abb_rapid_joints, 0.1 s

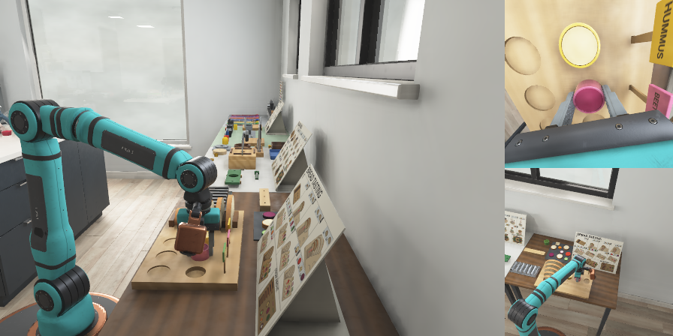R joints 40 -3 110 0 73 66, 483 -358 38, 0 0 -100, 96 -28 0, 49. Base. Camera 318 -1196 520, 34 90 -27, 94 -35 1
MoveAbsJ [40.4,-3.1,109.6,0.2,73.5,66.1], vmax, fine, tool0;
g_MoveTo 49.0;
Set_base [0.0,0.0,0.0];

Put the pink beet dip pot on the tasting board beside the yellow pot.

MoveAbsJ [40.3,-3.1,109.7,0.0,73.3,66.2], vmax, fine, tool0;
g_MoveTo 44.1;
